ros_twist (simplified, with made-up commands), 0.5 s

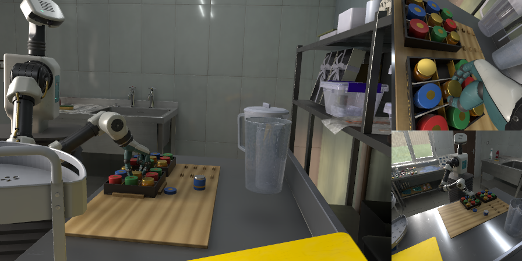R 400 -258 870, 1 -1 -100, 85 53 0, 33, tips 15 22 124, 25 70 125, 6 70 125, -10 42 56, -22 42 51. Base. Camera 370 -1476 1253, 20 96 -18, 98 -19 3

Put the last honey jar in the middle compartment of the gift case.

twist: {linear: {x: 0.000, y: 0.000, z: 0.000}, angular: {x: 0.00, y: 0.00, z: -0.01}}
gripper: {position: 0.041}
thumb: {thumb_x: -0.004, thumb_y: -0.048, thumb_z: 0.010}
index: {index_x: 0.003, index_y: 0.031, index_z: 0.006}
middle: {middle_x: 0.001, middle_y: 0.029, middle_z: 0.006}
ring: {ring_x: 0.000, ring_y: 0.000, ring_z: 0.000}
little: {little_x: 0.000, little_y: 0.000, little_z: 0.000}
cmd_vel: {linear: {x: 0.000, y: 0.000}, angular: {z: 0.000}}
